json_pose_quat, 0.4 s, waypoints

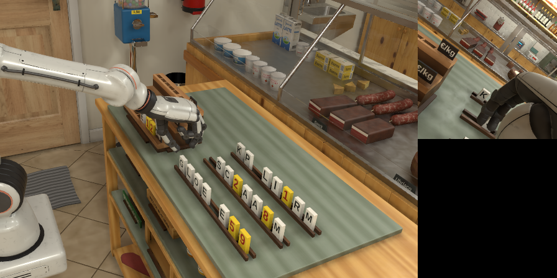R 550 -48 126, 23 0 -97, 97 2 23, 24, tips 21 44 176, 34 89 178, 9 90 178, -14 57 94, -30 56 85. Base. Camera 86 -1033 784, 42 75 -51, 89 -45 6
{"arm": {"position": [0.550, -0.048, 0.126], "rotation": [0.082, 0.696, 0.708, 0.083], "gripper": 0.024, "thumb": [0.021, 0.044, 0.176], "index": [0.034, 0.089, 0.178], "middle": [0.009, 0.090, 0.178], "ring": [-0.014, 0.057, 0.094], "little": [-0.030, 0.056, 0.085]}, "base": [0.000, 0.000, 0.000]}

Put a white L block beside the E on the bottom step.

{"arm": {"position": [0.553, -0.099, 0.103], "rotation": [0.086, 0.697, 0.708, 0.079], "gripper": 0.025, "thumb": [0.021, 0.043, 0.176], "ring": [-0.014, 0.057, 0.093], "little": [-0.030, 0.056, 0.084]}}
